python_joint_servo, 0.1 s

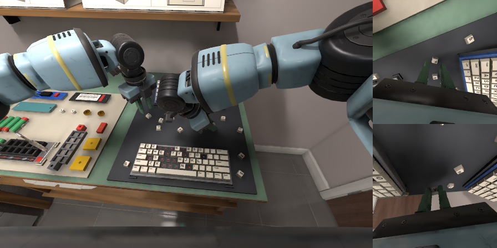R joints 137 2 -117 89 93 -100 -22, 509 -90 52, 14 -60 -78, 97 23 0, 17. L joints 125 29 -94 83 92 -87 -74, 587 157 59, 1 0 -100, 79 -62 1, 25. Torso joints 335. Base. Head 0 51. Camera 213 0 429, 62 0 -78, 0 -100 0
right.servo_j([2.392, 0.033, -2.048, 1.559, 1.616, -1.745, -0.379])
right.gripper.move(0.017)
left.servo_j([2.180, 0.508, -1.648, 1.455, 1.613, -1.518, -1.294])
left.gripper.move(0.025)
torso.move(0.335)
base.move(0.000, 0.000, 0.000)
head.move(0.001, 0.898)

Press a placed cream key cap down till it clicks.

right.servo_j([2.393, 0.108, -2.004, 1.602, 1.622, -1.691, -0.397])
right.gripper.move(0.013)
left.servo_j([2.180, 0.507, -1.648, 1.455, 1.613, -1.519, -1.292])
